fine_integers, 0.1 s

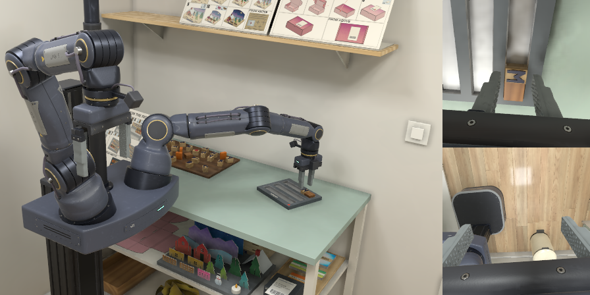R 387 -402 501, 0 0 -100, 0 -100 0, 110. L 446 668 55, 0 0 -100, 44 90 0, 38. Base. Camera 1041 -1079 892, -46 81 -36, 86 51 5
38738,-40169,50076,-31412,2,32,11000,44611,66829,5525,7020,30611,-54,3795,0,0,0

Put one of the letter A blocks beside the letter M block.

38759,-40167,50066,-31406,2,32,11000,42718,67149,7221,7822,30426,-67,3795,0,-10,-3
